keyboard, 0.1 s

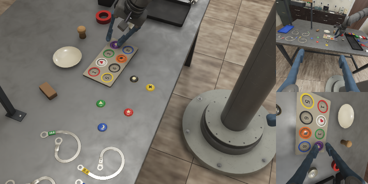R -72 738 754, -42 91 7, -89 -42 16, 26. L 326 544 377, -82 46 35, 39 -1 92, 124. Camera 776, 1 82 58, 100 -1 0

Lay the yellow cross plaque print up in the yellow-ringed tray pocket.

R> d11 r1 s15 k1 e1 l2
